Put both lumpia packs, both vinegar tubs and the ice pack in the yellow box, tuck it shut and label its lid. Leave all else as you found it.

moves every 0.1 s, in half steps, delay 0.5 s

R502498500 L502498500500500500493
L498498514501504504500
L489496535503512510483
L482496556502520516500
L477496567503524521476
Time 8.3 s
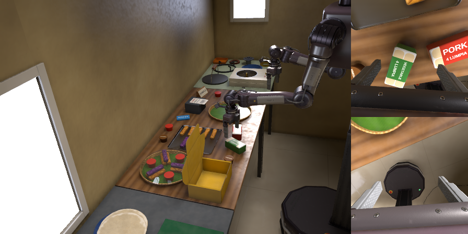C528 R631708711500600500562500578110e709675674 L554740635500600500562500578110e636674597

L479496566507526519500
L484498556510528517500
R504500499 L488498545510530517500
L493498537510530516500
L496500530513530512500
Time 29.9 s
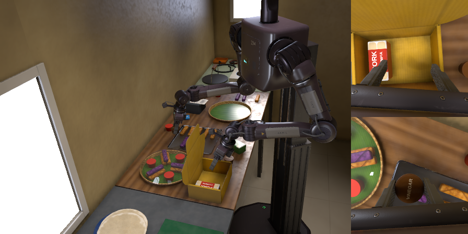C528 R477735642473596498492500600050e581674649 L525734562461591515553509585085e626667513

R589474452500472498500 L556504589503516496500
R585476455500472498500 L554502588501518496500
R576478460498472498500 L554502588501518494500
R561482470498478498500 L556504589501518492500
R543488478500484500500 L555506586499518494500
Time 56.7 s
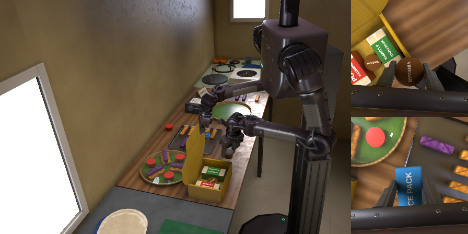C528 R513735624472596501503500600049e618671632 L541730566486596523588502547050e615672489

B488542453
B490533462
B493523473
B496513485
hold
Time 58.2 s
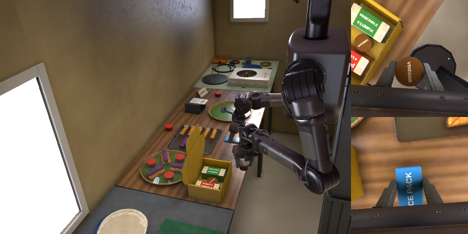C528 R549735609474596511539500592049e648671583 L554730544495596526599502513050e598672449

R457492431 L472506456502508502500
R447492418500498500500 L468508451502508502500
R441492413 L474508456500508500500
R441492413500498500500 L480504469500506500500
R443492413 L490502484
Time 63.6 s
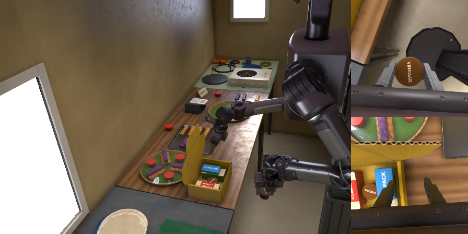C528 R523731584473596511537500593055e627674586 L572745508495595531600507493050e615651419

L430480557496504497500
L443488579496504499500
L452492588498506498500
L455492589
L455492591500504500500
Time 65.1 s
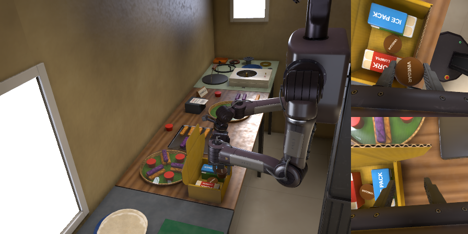C528 R523731584473596511537500593055e627674587 L526733542505597526598500481050e575675468

hold
hold
hold
L492516503
L485534506
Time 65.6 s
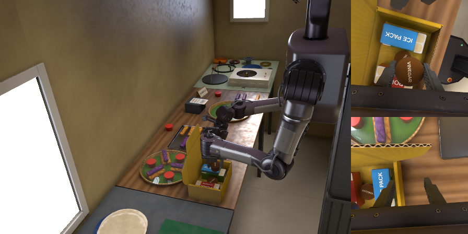C528 R523731584473596511537500593055e627674587 L522732549505597525598500480050e571674472

L483542504
L486540502
L490536501
L496532499
L500530500
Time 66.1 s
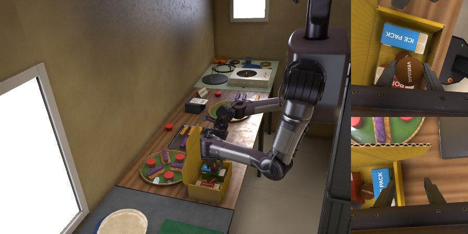C528 R523731584473596511537500593055e627674587 L520736550505597525598500480050e567674471

L500526500
L500520498
L500512498
L502506498
L502502500500500500510
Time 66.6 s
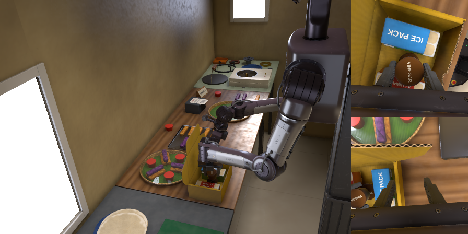C528 R523731584473596511537500593055e627674587 L518746551505597525598500480050e563673469

hold
hold
L502498498
hold
hold
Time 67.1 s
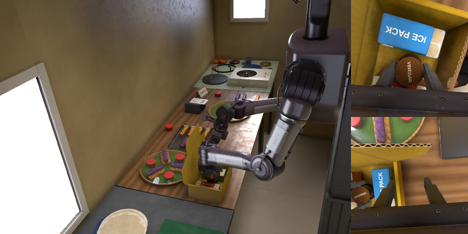C528 R523731584473596511537500593055e627674587 L517750551505597525598500480050e561672469

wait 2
R520502489501490506496 L502474498
R539506477504480513491 L504448499
R552506471506474517500 L517434494
R555506467505470521486 L534434487500500502493
R555508465505470521500 L552454471501500508500
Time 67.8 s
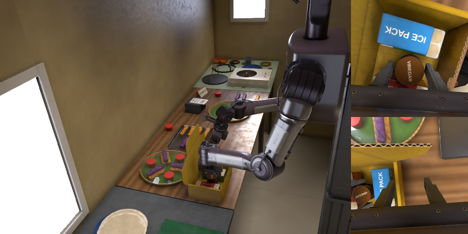C528 R523731584473596511537500593055e627674587 L517750551505597525598500480060e561672469

R555510467505470519490 L569478457502500514486
R548508472505470519500e533456557 L580496448503500519500
R541506477503470519496e527458550 L584502445505500521485
R532504490502468516500 L583504441507502521500
R522502503500468514500 L575506436510502517493
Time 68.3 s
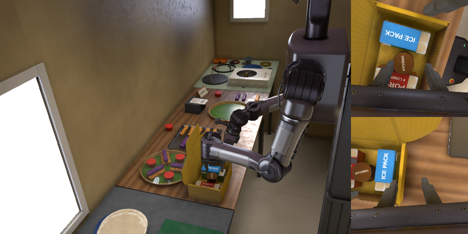C528 R535733577455589507514500599041e643666602 L524735548502597526598503480060e570675466

R510498516498466512500 L549506424516504512500
R502496527496466512500 L518502414523508509500
R493494539495466509500 L479498414526512502500
R484490546495466507500 L450496422527514494500
R475488549495466505500 L430494434526516487500
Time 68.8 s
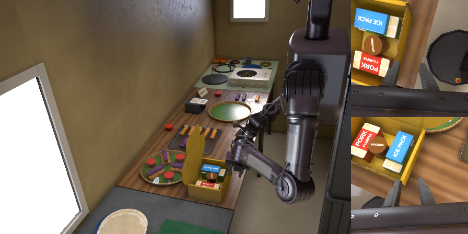C528 R546735573441581493484497599032e651654615 L546735532485594531595522480032e571665429

R471486549494464503500 L421492441524516487500
R467480546494464503500 L416486450522514485500
R466474542495466503500 L414480462520512485500
R463470535498466502500 L410474476516510484500
R457466530498464502500 L409468487512510484500
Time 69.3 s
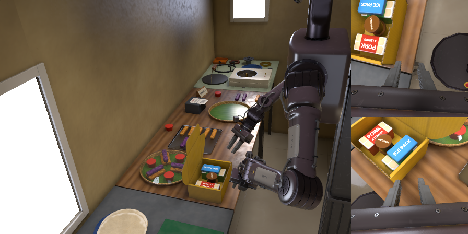C528 R543733584441575471453498588032e648646626 L539735511490584553593526475032e563643407

R450462525498464502500 L409464504508508485500
R448458523498464500500 L411462516504506486500
R449456521498464500500 L414458526500506486500
R451458519498466500500 L417456533498504486500
R460464515500472500500 L423458534498502488500
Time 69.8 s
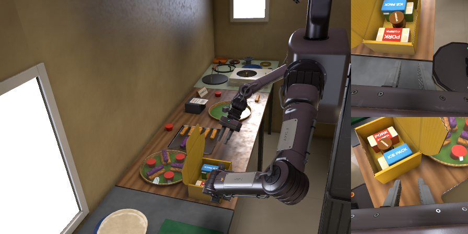C528 R532726595453572449426499568032e633644630 L514729501509574567593517469032e552639408

R472472510500480500500 L431462529497504490500
R489484505500488500500 L448468523497504492500
R500494500 L466476515497502494500e454478552
L485488508e472482530
hold
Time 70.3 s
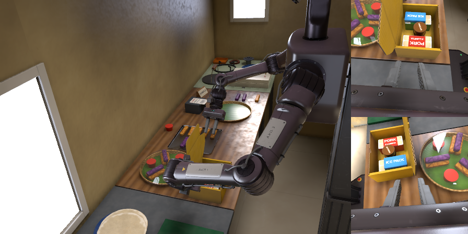C528 R517716601471571436409500541032e607641630 L489719509521571567594505465032e535642426

hold
R502498498
hold
hold
hold
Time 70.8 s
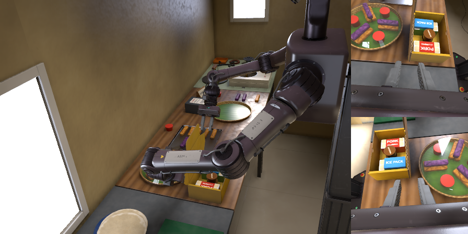C528 R516714602475571434407500536032e602639630 L480714513526571566593500463032e525638436

L506496501
hold
L504498499
hold
hold
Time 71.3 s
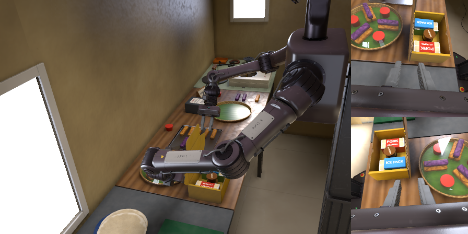C528 R516714602475571434407500536032e602639630 L480714512526571566593500463032e525639436

R498514486 L508514513
R494530471 L514528528
R492536467 L516534532
R490530472 L512530528
R492526473 L515528526
R495524475 L513524524
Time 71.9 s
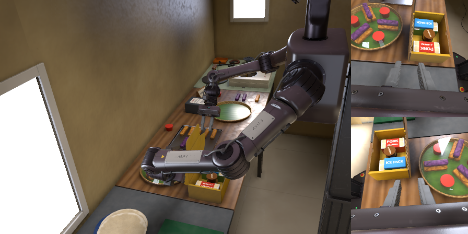C528 R516714602475571434407500536032e602639630 L481714512526571566593500463032e526639436

R500514484 L510514514
R501502494
hold
R502498498500502500492 L502498498500500500492
hold
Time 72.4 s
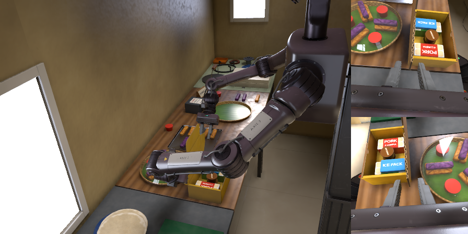C528 R512723593475571434407500536032e597644624 L484723521526571566593500463032e526643443

R504498501
hold
R504496499500500502492
L504496499500500500492
R502498498500500500493
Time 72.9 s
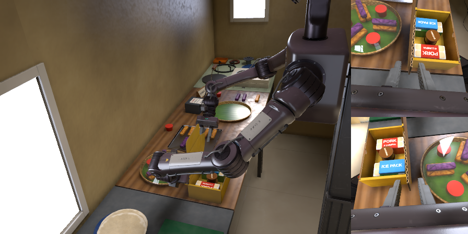C528 R512725592474571434407500537032e597644624 L484724522526571566593500463032e526644444

R502498498 L504498499500500500493
R502498498500500500497
L502498500500500500497
R502498498500500500497
L504498501500500502497
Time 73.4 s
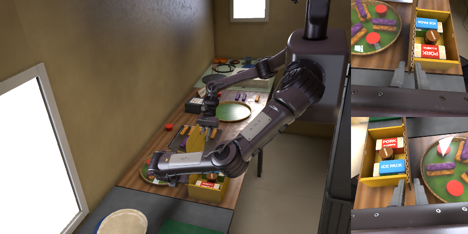C528 R512724592474571434407500537010e598644624 L484724522526571566593500463016e526644443

hold
L504498501500500500500
hold
hold
hold
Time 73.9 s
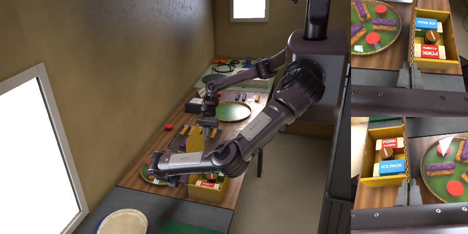C528 R512724592474571434407500537002e597644624 L484724522526571565593500463003e526644443

hold
R509500495500514500500 L510500499500486500500
R515500492500528500500 L517500496500470500500
R520500489502536502500 L523500495502464500500
R520500487500538500500 L523500497502464500500
R516500488500536500500 L520500499500464500500
R512500487500536500500 L518500500500464498500
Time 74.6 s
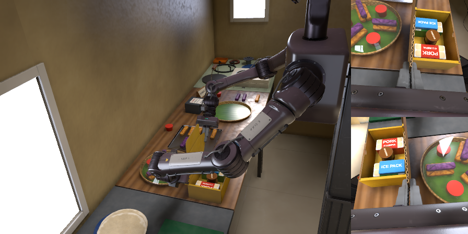C528 R512724592472571435409501541002e600645625 L484724522524571566594500467002e528645441

R512500487498536500500 L518500502500462498500
R512500486498536500500 L520500505500462500500
R510500483500536500500 L520500505500464500500
R510500483500536500500 L520500505500464500500
R508500483500536500500 L519500507502464500500
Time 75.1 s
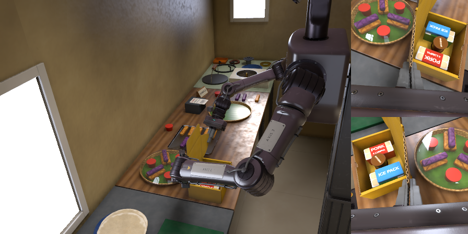C528 R517724589451571449428499569002e622650626 L490724521499571570600500500002e543649425

R506500483498536500500e525512483 L517500508502464498500
R506500483498536500500 L517498510500466498500
R504500482500536500500 L517498510500466500500
R504500482500536500500 L517500510502464500500
R505500480500536500500 L516498512502464500500
